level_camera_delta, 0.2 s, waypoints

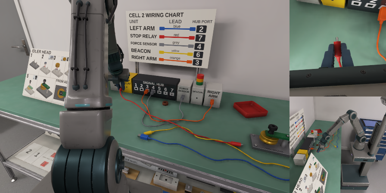R -135 372 830, 6 90 42, 99 0 -15, 13. Base. Camera 468, -1 46 89, 100 2 0

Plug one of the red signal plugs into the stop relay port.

R493534571501526500487 B500500500
